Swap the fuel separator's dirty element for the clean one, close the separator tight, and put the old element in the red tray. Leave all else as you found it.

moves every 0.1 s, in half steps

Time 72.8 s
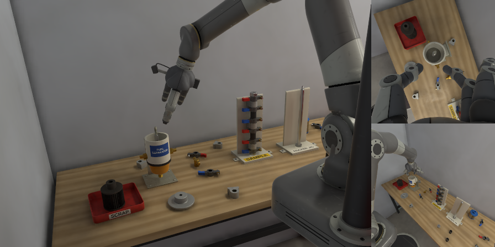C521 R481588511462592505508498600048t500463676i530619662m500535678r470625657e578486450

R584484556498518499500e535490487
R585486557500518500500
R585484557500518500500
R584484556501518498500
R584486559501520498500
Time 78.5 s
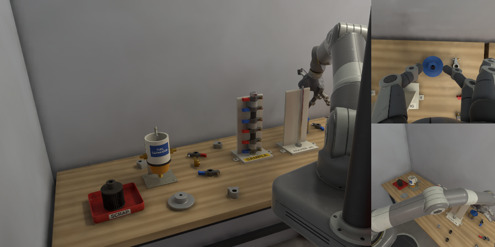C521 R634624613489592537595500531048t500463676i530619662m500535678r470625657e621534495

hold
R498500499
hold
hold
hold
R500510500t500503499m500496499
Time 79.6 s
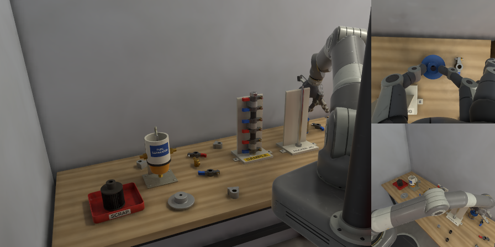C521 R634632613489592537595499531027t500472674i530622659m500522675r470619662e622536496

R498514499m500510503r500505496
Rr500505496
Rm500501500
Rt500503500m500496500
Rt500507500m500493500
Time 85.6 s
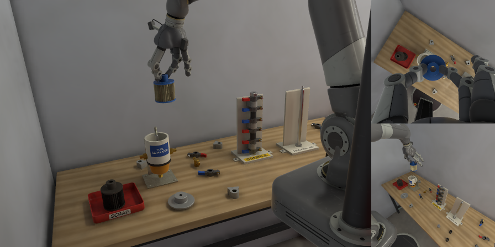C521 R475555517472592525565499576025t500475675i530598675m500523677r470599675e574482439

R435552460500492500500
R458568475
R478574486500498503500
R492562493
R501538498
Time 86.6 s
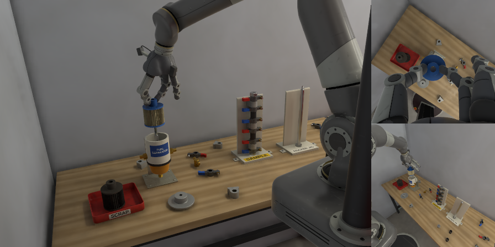C521 R466574512470592524563500578025t500475675i530598675m500523677r470599675e568485444

R501516498500500497500
R503522500t500522491i500499500m500469487r500500499e498506514
R500524500e500506513
R502524501
R500524500i500498501r500496501
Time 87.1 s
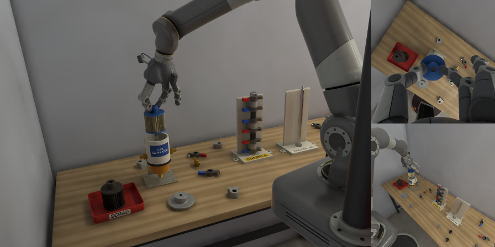C521 R467581512471593524563499578025t500475675i530597676m500523677r470598674e568487446

R500528500
R500532500
R500538500
R501542498
R501544498
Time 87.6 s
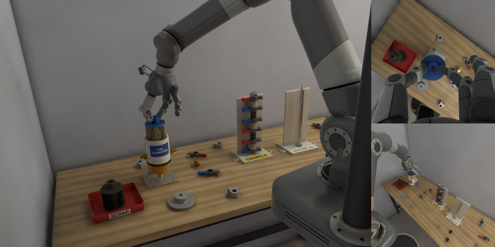C521 R467591511471593524563499578025t500475675i530595676m500523677r470594676e566488449

R500544500
R500544500
R500544500
R503544500
R503540500
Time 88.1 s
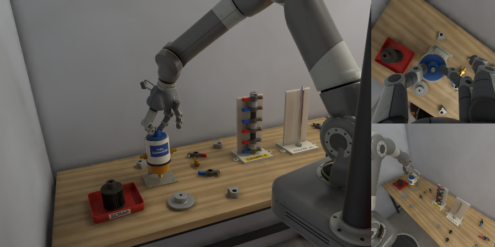C521 R467604512471593524563499578025t500475675i530595676m500523677r470594676e562491452

R500530500
R500520500
R500510500
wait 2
Rt500511496m500483494
Rt500499500m500499500
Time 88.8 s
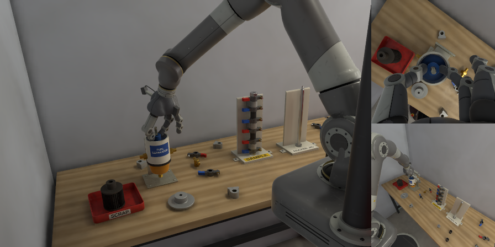C521 R467608511471593524563499578028t500473675i530595677m500524678r470594676e560492454

Rt500498500m500501500
Rt500498500m500502500
hold
Ri500502499m500501500r500502499
R500494500t500499500
R500482500
R500462500
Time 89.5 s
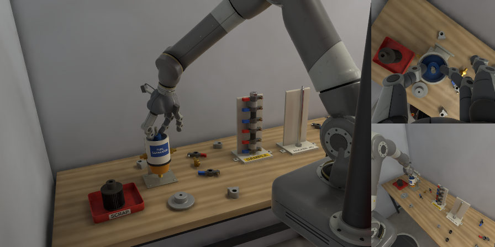C521 R467605511471593524563499578031t500472675i530596676m500526678r470596675e561492453

R501442498i500502499r500502499
R504442495i500515492m500501500r500515492
R508458488498500499500t500499500i500518489r500520489
R514486475497500497500t500490501i500520487m500509501
R521512460497502497500t500486501i500513490m500513500r500515490
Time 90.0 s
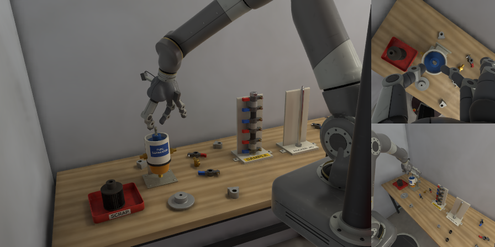C521 R469595507472593523563499578040t500468675i530617664m500531678r470615665e565488448

R531532445497502495500i500510492m500512500r500510492e513488482
R537542432495502493500
R541548427494502495500t500496500r500504497
R541550425494504495500i500505496
R540556429495504493500i500505496
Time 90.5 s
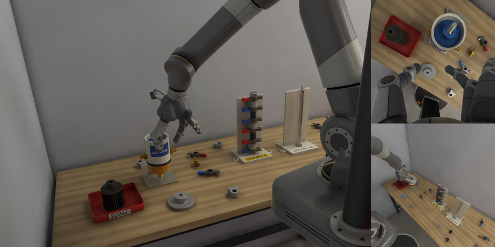C521 R480608488477595520565499576059t500458676i530623659m500540678r470625657e568484441

R536562433497502495500i500503497
R530574444497502495500
R524584460i500501499
R515590473497500497500i500503497
R507588485
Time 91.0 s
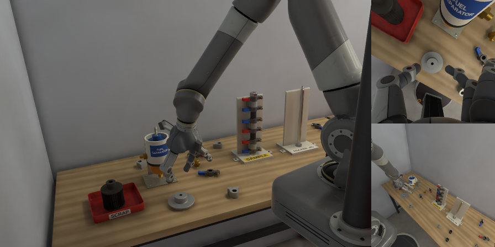C521 R486630476481597518566499575060t500458676i530622659m500540678r470625657e561487441

R502570494
R501544498
R502522501
R502510501
hold
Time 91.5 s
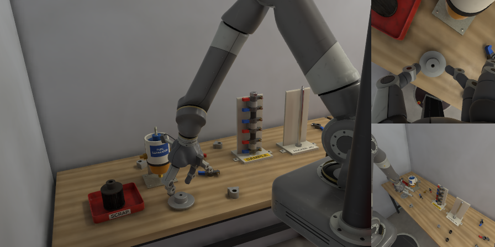C521 R486639476481597518566499575060t500458676i530622659m500540678r470625657e552491444

hold
hold
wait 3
R500510500t500502500i500502498m500497500
R502522501t500510498i500499500m500485497r500497503
R502532501t500504499i500502498m500495499r500499500
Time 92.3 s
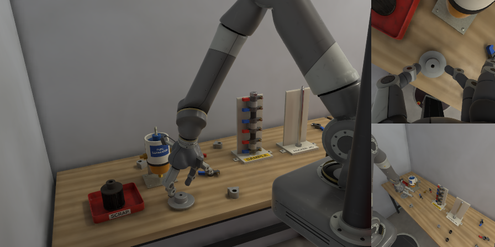C521 R487641476481597518566499575058t500458676i530622660m500539678r470624657e550492444

R501534498t500513498i500501499m500483497r500497502e474518506
R501530498t500498501i500505496m500506502r500502498
R500522500
R501514498t500494501m500511502
Ri500504496m500505501
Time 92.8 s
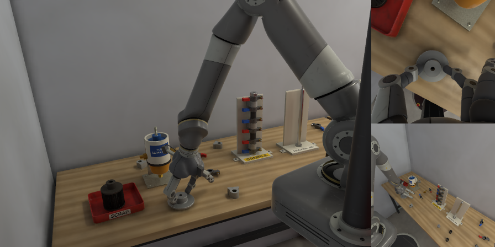C521 R487649476481597518566499575051t500462676i530622660m500536678r470625657e544496445

Rm500501500
Rt500504500m500495500
Rt500507501i500503497m500493500
Rt500506499i500502498m500491498r500498502
Rt500502500i500504496m500497500r500500501
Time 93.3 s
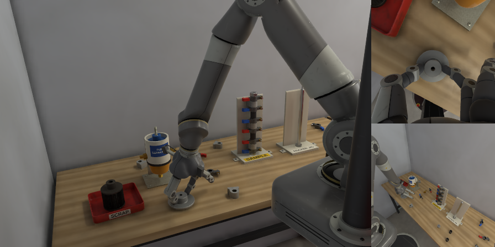C521 R487649475481597518566499575042t500466676i530620661m500531678r470624657e544496445

Ri500504496m500495500
Rt500507499i500503497m500490498r500499501
Rt500516496i500499500m500477493r500495504
Rt500524492i500496503m500467486r500492506
Ri500494504r500491507
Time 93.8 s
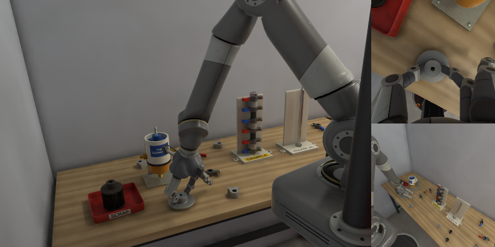C521 R487649476481597518566499575037t500468675i530614666m500528677r470615665e544496445

Rt500524492i500496503m500466486r500493505
Ri500498502r500497502
Ri500499500r500499500
Rr500501499
R500496500i500498501
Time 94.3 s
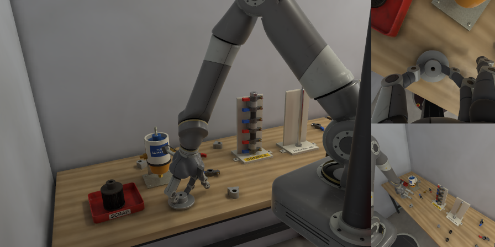C521 R487649476481597518566499575036t500469675i530607670m500528678r470603673e544496445

R500486500i500494503
R500472500i500493504
R500446500
R500424500i500494503r500505497
R500408500
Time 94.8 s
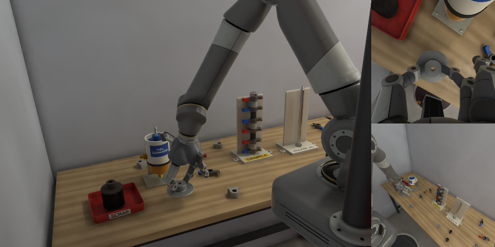C521 R487635476481596518566499575036t500469675i530599675m500528678r470604673e554490444

R500402500
R500400500i500497501
R500400500
R497400503
R495402509
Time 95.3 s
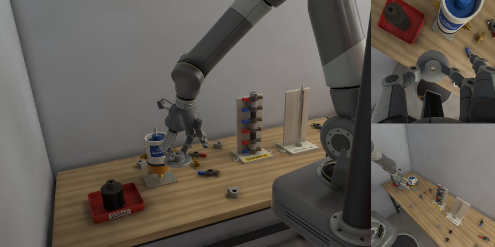C521 R487607476481596518566499575036t500469675i530595676m500528678r470608671e571481433

R485408524
R475416542498498499500
R466434561
R457452574500498500500e481514550
R454466581500496500500
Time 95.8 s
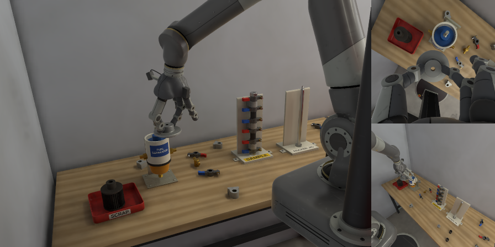C521 R478588491481597517565499576036t500469675i530595676m500528678r470608671e572482435

R454476584
R455480580502498501500
R457482571502496501500
R469494555
R480510538
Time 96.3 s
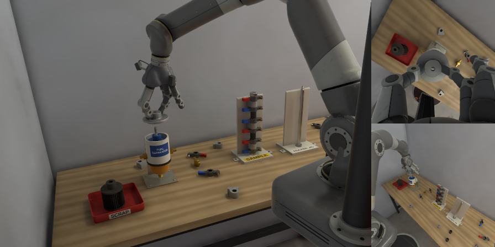C521 R468585509481597516563499578036t500469675i530595676m500528678r470608671e563489450

R489518519
R496520505
R500514500
hold
hold
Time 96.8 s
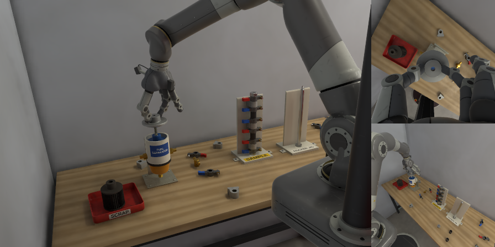C521 R466589512481597517563499578036t500469675i530595676m500528678r470608671e561491453

hold
R501506498
R501516498
R501520498
R500520500
R502522501
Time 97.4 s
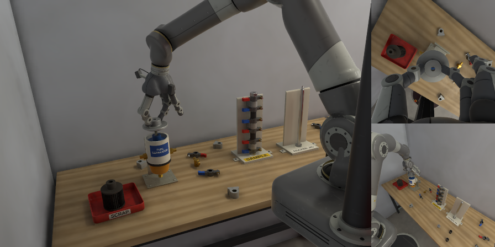C521 R467593511481597517563499578036t500469675i530595676m500528678r470608671e561492454

R502524501
R500522500
R500522500
R501522498
R500522500
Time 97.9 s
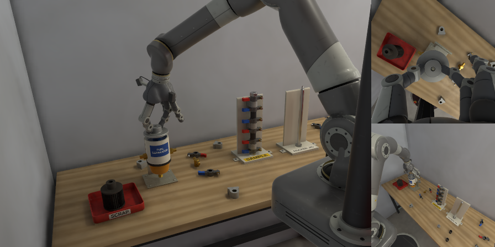C521 R467599512481597517563499578036t500469675i530595676m500528678r470608671e559493455

R500518500
R501516498
R501510498
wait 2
Rt500512497m500482495
Rt500499500m500499500
Rt500498500m500501500
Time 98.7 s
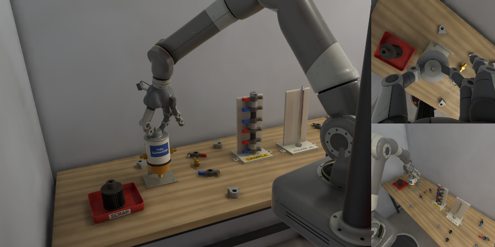C521 R467603511480597517563499578039t500467676i530595676m500530678r470608671e558494456

Rt500497500m500502500
Rt500497500m500503500
Rt500493500i500508496m500508500r500505497
Rt500492500i500517491r500511492
Rt500492500i500517490
Rt500493500i500516489r500506495
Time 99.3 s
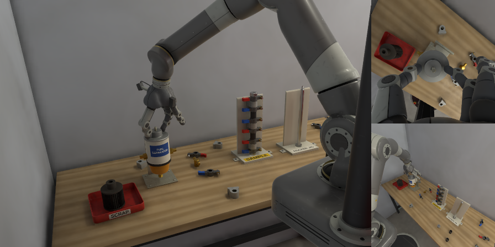C521 R467603511480597517563499578055t500459676i530609669m500538678r470615665e558494456

Rt500498500i500514489r500505495
R502492501t500501500i500511491r500507494
R502478501t500503500r500508494
R502456501
R502434501i500502499e520488489
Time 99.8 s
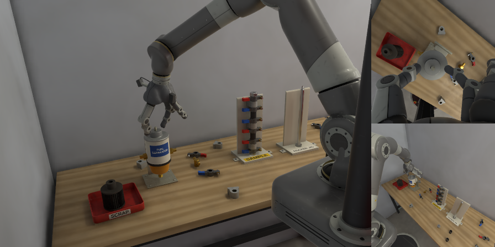C521 R467598512480597517563499578057t500458676i530623658m500539678r470624658e560493455

R509432508500504500500
R520448517502510501500
R532480525503518503500t500505500m500495500
R544514535503524503500
R553542543503528503500m500495500
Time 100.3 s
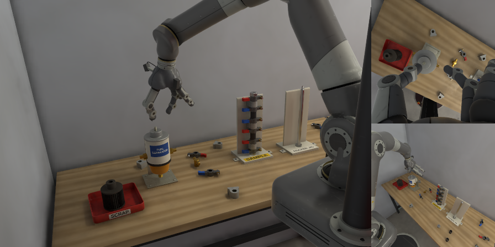C521 R474589517481596522572499569051t500462676i530625657m500535678r470623658e565489451

R557560547505530504500t500505500m500495500
R560570547506530502500t500505500m500495500
R560572547506532502500
R557574547506532502500t500505499i500499501m500492498r500500499
R556576545506530502500t500502500i500500499m500499500r500502498
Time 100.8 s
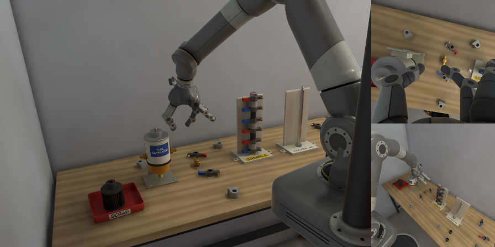C521 R490608530486594530589498545038t500467676i530625657m500529678r470623659e564491454

R551580542506526502500r500503497
R544588535506522502500m500503501
R532592525503518503500i500503497e468530531
R520590514502512501500i500503497e464536532
R511574509503506500500i500503497e465532523
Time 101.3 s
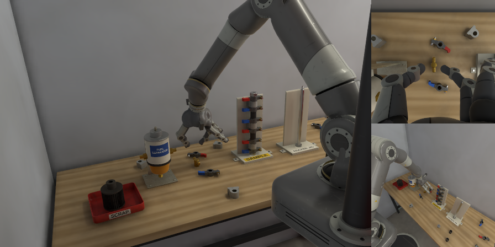C521 R501632539491593535596500526037t500468676i530620661m500529678r470622659e556499462

R503550503
R500526500i500503497
R502512501i500506495
hold
Ri500504497
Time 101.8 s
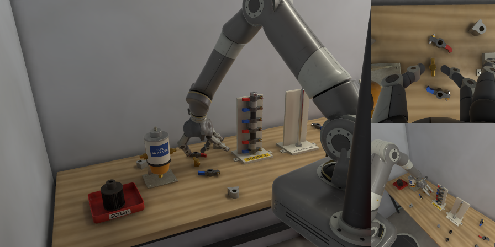C521 R502640540491593536597499526037t500468676i530622660m500529678r470622659e552503465

Ri500503497
hold
hold
hold
R501512498t500502500m500497499r500502498
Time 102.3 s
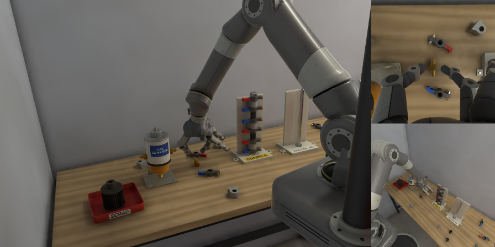C521 R502640539491593536597499526037t500469676i530625657m500529678r470622659e552503464

R501524498t500510497i500496504m500484495r500500499
R501534498t500502500i500500501m500496499r500503498
R500538500t500511497i500495504m500484495r500501499
R501534498t500498502i500502498m500506503r500505496
R500524500r500505496
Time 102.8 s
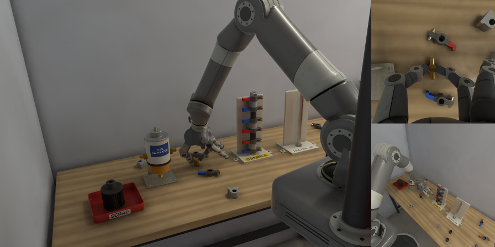C521 R502649539491593536597499526017t500476674i530619662m500517675r470620661e547507466

R498514499i500503497m500511504
Ri500505496m500505501r500503497
Rt500499500m500501500r500501499
Rt500505500m500495500
Ri500503497
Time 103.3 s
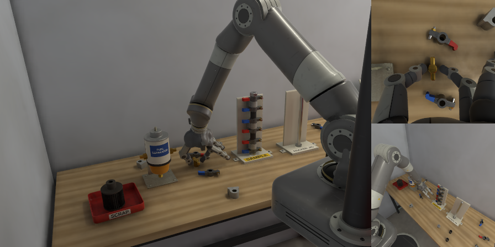C521 R502650539491593536597499526027t500474676i530623659m500524678r470625657e546508467

Rt500506500m500495500
Rt500506500m500495500
Rt500501500m500495500
Rt500507497i500502498m500489496r500498502
Rt500516493i500499500m500475489r500494505
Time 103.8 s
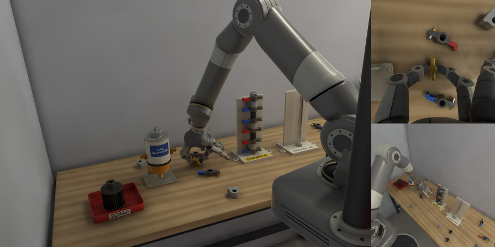C521 R502650539491593536597499526017t500478676i530620661m500519678r470624657e546508467

Rt500523489i500495504m500467483r500493506
Rt500521491i500494505m500469485r500493506
Rt500522491i500495504m500468484r500492506
Rt500522491i500496503m500466483r500492506
Rr500492506
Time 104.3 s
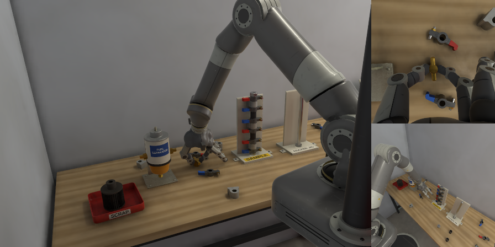C521 R502650539491593536597499526015t500480675i530611668m500518678r470612667e546508467

Ri500497502r500492505
R501496498t500521491m500467483
R501486498
R500470500t500520491i500499501m500468484r500495502
R502444501r500494503
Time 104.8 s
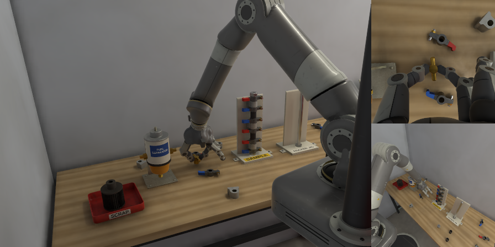C521 R502646539491593536597499526015t500480675i530609670m500518678r470603673e547506466

R500422500r500494503
R495406496500494500500r500494503
R491402492500490500500e558456479
R483406486500480500500e558462479
R476412482500472500500r500497501
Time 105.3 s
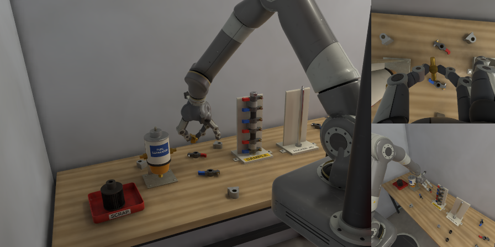C521 R499620537487592536593499537015t500480675i530606672m500518678r470596676e561495459

R470426477497468500500
R468442475497466500500
R470454477500464500500
R468460475500464500500
R468462475500464500500
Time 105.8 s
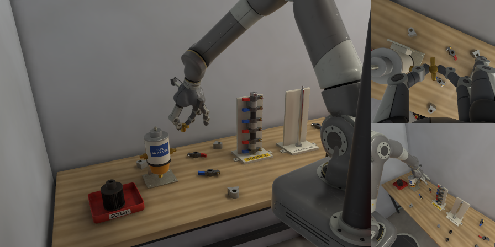C521 R490605530477593529576498565015t500480675i530606672m500518678r470594676e570490455

R470464477499464502500
R470464477499466502500
R470464477500466500500
R468464475498464499500
R468464475497464500500
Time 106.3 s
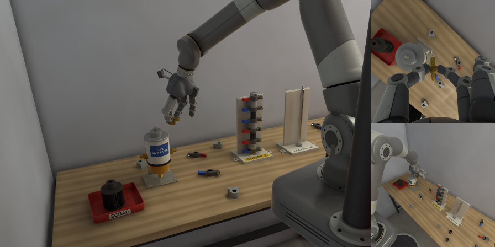C521 R481595523468593519549499587015t500480675i530606672m500518678r470594676e575489456

R470464477499466502500e515506516
R470464477500466500500e513506519
R468462475500464500500e507508516
R468464475499464502500
R467470477499466502500
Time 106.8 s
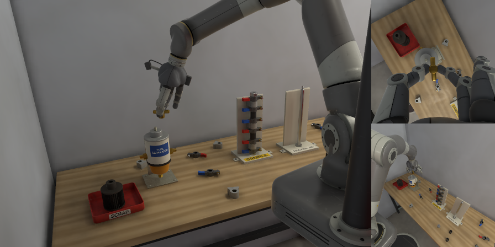C521 R473586516464593509521499598015t500480675i530606672m500518678r470594676e577491460

R469480478500466500500
R474504481500472500500
R482524487500480500500
R491530492499488502500
R497526497
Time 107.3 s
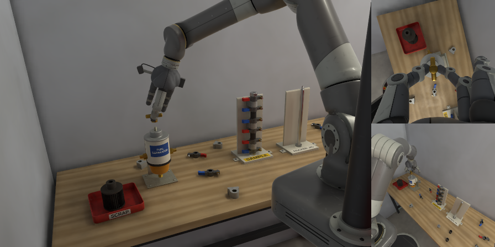C521 R467589512462593500497499600015t500480675i530606672m500518678r470594676e576495466

R500514500
R500504500
hold
hold
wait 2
R501504498504500498500
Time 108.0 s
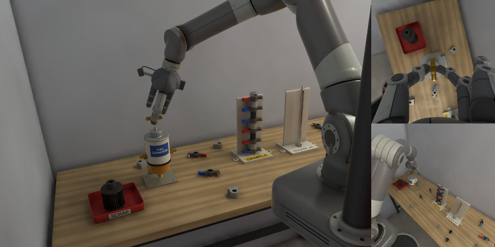C521 R467590512462593500498499600015t500480675i530606672m500518678r470594676e575496467

R501512498507500498500
R501516498506500500500
R503518500
R502518501
R500516500
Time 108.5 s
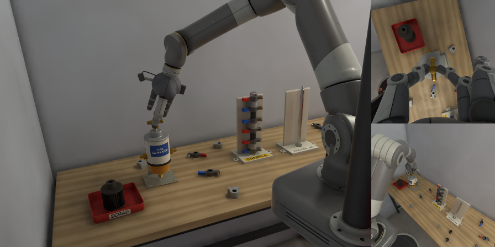C521 R467595512463593503498496600015t500480675i530606672m500518678r470594676e574496466

hold
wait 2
Rt500510496m500482493
Rt500499500i500501500m500499500
R500502500t500498500m500501500
Rt500498500m500503500
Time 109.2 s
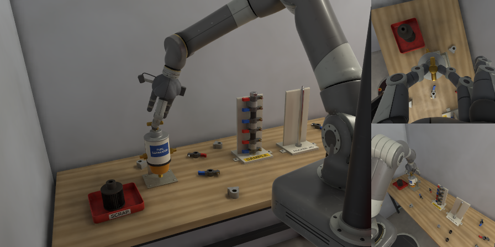C521 R467596512463593503498495600019t500478675i530606672m500520678r470594676e574496467

Rt500497500i500500501m500503500
Rt500492500i500505497m500508500r500509496
Rt500490500i500511492m500509500r500517491
Ri500512491r500520488
Ri500508494r500516490
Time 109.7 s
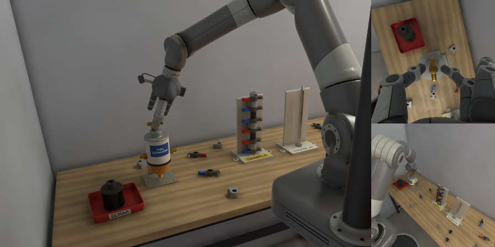C521 R467596512463593503498496600038t500469675i530614666m500530678r470611667e574496467

Rt500498501i500505496r500514490
R485498508499500502500t500492501i500505496m500508500r500510492
R458498527494500500500t500492500i500505496m500508500r500507494
R451500545493500499500t500493500i500505496
R466502555i500505495
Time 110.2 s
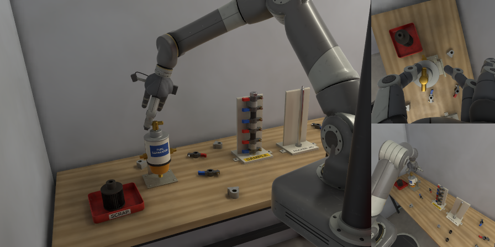C521 R459596519463593499497499600055t500460676i530620661m500538678r470624657e569502472

R490498557i500505495
R513498556e505522528
R532500546t500501500i500503497
R549500532
R557500507i500503497
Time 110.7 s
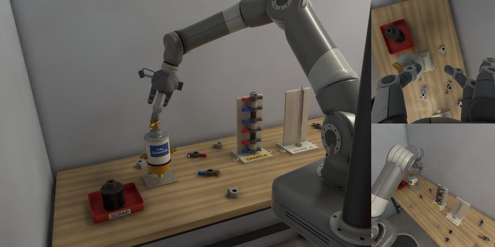C521 R466595530463593500498499600056t500459676i530618663m500538678r470624657e571506478

R554500483i500503497
R541500461i500503497
R523500449i500503497
R500500445i500504496
R478500446
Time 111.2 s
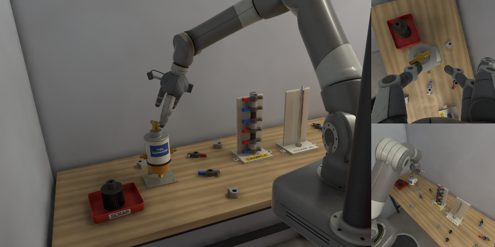C521 R473596519463593500498499600054t500461676i530615665m500538678r470624657e578498471

R460500460t500498500i500506495
R446500480t500497500
R444502504
R451502526t500498500i500505496
R468500544i500505496e475536532
